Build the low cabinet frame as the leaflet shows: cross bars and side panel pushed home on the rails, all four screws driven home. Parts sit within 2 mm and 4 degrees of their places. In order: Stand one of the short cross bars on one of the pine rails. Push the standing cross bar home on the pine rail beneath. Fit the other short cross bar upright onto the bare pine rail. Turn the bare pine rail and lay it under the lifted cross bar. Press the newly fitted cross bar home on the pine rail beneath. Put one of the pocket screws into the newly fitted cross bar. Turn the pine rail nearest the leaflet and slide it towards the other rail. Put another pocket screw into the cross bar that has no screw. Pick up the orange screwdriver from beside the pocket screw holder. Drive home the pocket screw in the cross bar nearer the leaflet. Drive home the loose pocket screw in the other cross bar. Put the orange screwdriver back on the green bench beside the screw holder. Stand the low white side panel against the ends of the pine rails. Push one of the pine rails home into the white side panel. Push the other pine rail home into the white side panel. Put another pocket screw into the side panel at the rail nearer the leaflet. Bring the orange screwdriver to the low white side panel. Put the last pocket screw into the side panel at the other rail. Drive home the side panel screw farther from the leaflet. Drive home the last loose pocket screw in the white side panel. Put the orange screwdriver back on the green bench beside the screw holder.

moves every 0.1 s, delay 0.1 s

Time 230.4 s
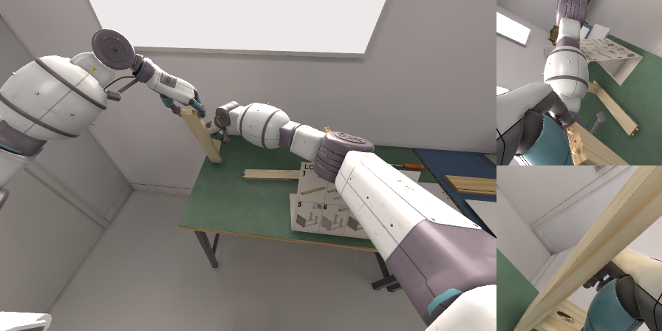C546 R453642433506589544401500512081t522489653i522628653m508554593e559579334 L449581392505589546401500511034t522479653i521405655m508444579e354574296 E502546

hold
R500506506502501505500t500508501i500497501
R501511510503503508500t500512502i500493502
R502512509503503507500t500514501i500490501
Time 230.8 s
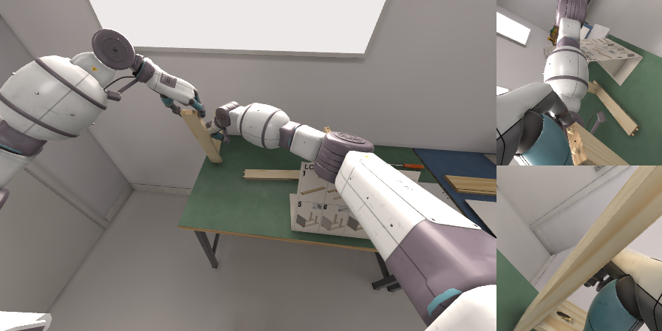C546 R453643434504589545401498512083t521488652i522628653m508554593e559580334 L449581392505589546401500511034t522479653i521405655m508444579e354574296 E502546

Rt500513500i500490500
R500500501t500512500i500491499
Rt500511500i500492500
Rt500509496i499490500
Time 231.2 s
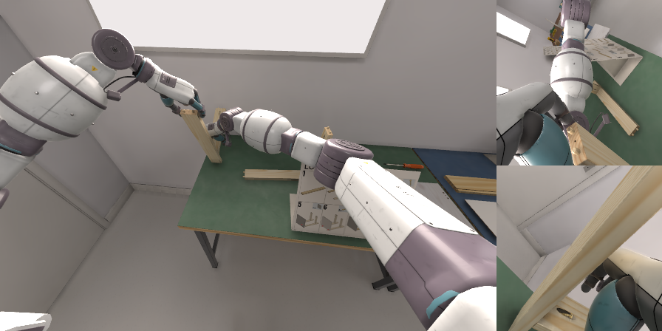C546 R453645436499588547401491515059t521505653i522615655m508554593e560584332 L449581392505589546401500511034t522479653i521405655m508444579e354574295 E502546

Rt501510489i500489496 Lt501468492
Rt502511483i500489491
Ri502490486
Rt502506490i503491484
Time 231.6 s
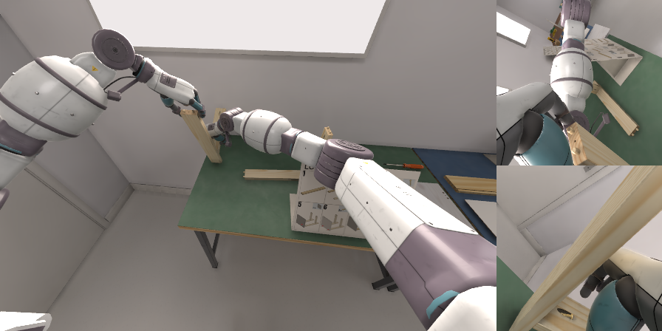C546 R453645436500588547401491515038t523519643i522601651m508554593e560584332 L449581392506589546401500511034t521479653i521405655m508444579e354574296 E502546

Rt501507495i503491489
Rt500509497i502491494
Rt499510499i501490499
Rt500506500i501489500
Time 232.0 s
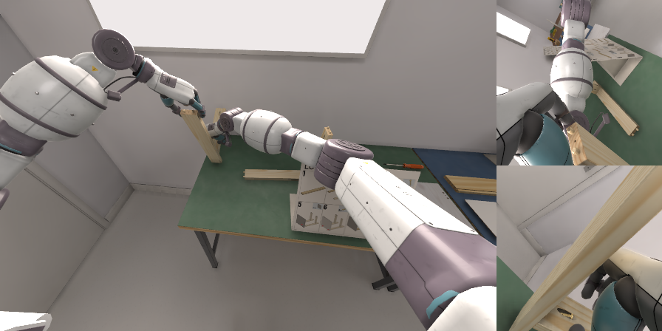C546 R453645436500588547401491515023t524528633i525589635m508554593e560584332 L449581392505589546401500511034t521479653i521405655m508444579e354574296 E502546

Ri501490500
Rt501504500i501495500
Rt500507500i500497500
Rt500498499i500498499m500500499
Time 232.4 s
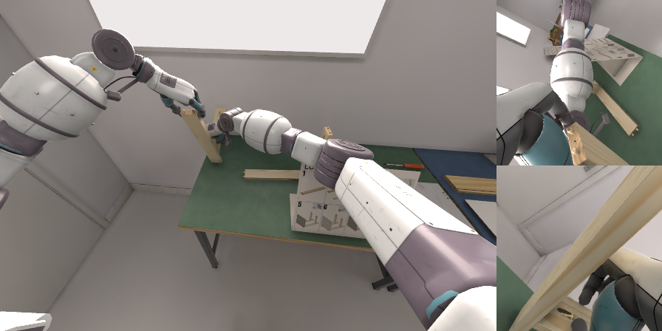C546 R453645436500588547401491515011t524535633i526577635m508554593e560584332 L449581392505589546401500511034t521479653i521405655m508444579e354574296 E502546

Rt500503497i501491497m500500496
Rt500499500i500499500m500500499
Rt500502501m500500501
Rt500502502
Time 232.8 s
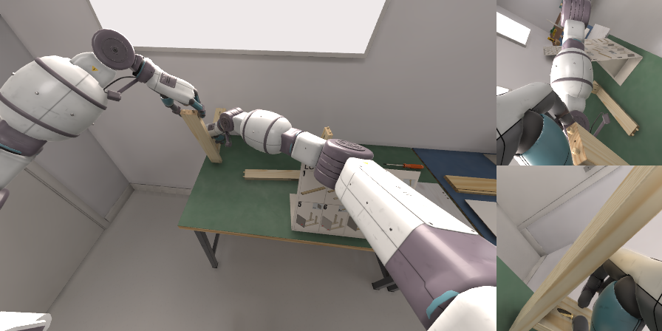C546 R453645436500588547401491515004t524538632i527572633m508554591e560584332 L449581392505589546401500511034t521479653i521405655m508444579e354574296 E502546

R500502501t500503499i500498499m500500499
R500506502t501508497i502492497m500499496
R500509502t500501500i500501501m500500501
R500509502m500500502
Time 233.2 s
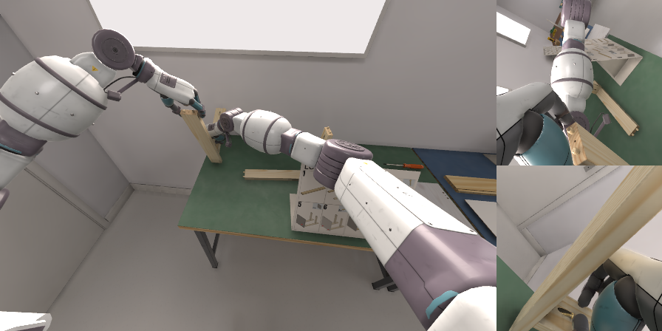C546 R453646437500588547401491515002t525541632i527572634m508554591e560584332 L449581392505589546401500511034t521479653i521405655m508444579e354574296 E502546

R500507502
R500505502i499502500
R500503501
hold
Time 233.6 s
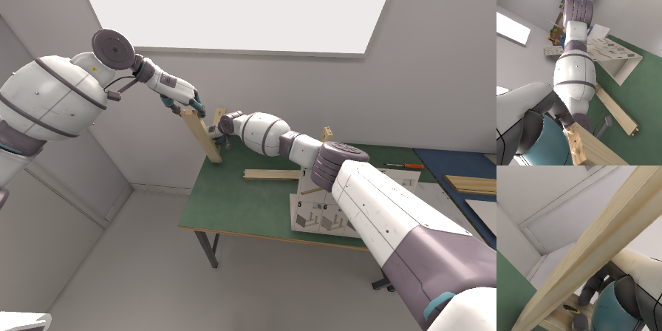C546 R453649437500588547401492515004t525540633i527575636m508554593e558586332 L449581392505589546401500511034t521479653i521405655m508444579e354574296 E502546

hold
hold
R500501500e500497501
R500502500e500498501
R500502501e499499501
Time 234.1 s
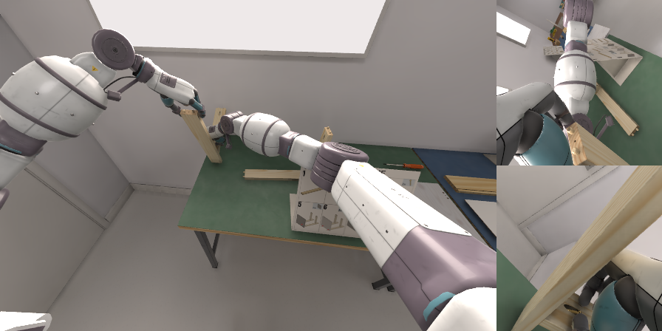C546 R453650437500588547401492515004t525540633i527575635m509554593e558585332 L449581392505589546401500511034t521479653i521405655m508444579e354574296 E502546

R500504500
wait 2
Rt500502500i500499500
Rt500505500i500496500
hold
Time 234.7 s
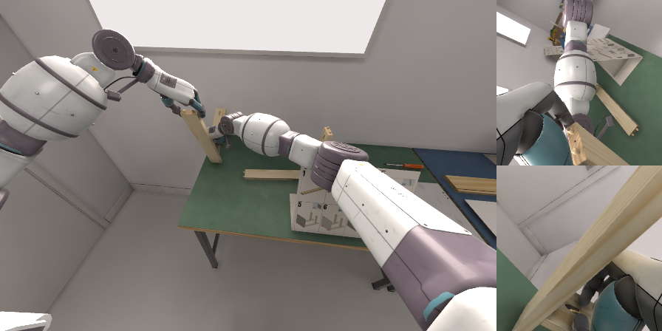C546 R453650438500588547401491515004t524541633i527575635m509554593e558585332 L449581392505589546401500511034t521479653i521405655m508444579e354574296 E502546

Rt500504500i500496500
Rt500503500i500496500
Ri500496501
Rt500503501i500496501
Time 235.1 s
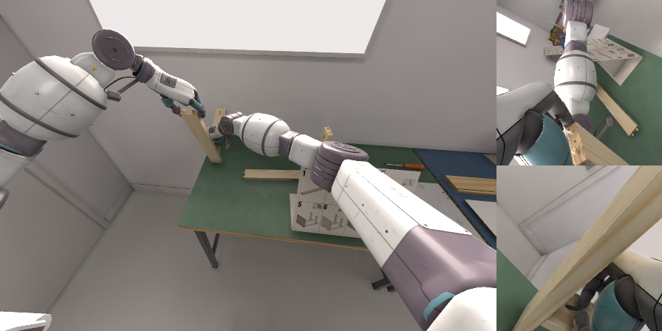C546 R453650437499588547401491515000t524546633i527571635m509554593e558585332 L449581392506589546401500511034t521479653i521405655m508444579e354574296 E502546

Rt500503500i500496500
Rt500500499i500500499
Rt501502497i501498498m500500497
Rm500499496
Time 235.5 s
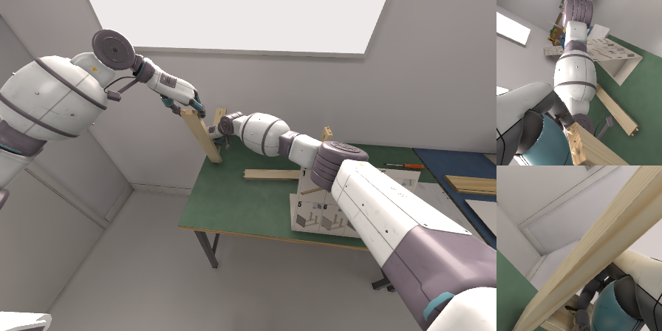C546 R453650437499588547401491515000t524547634i527569636m509554593e558585332 L449581392506589546401500512034t521479653i521405655m508444579e354574296 E502546

Rt501503499i501497499
Ri500497499m500500496
Rm500500496
Rm500500496
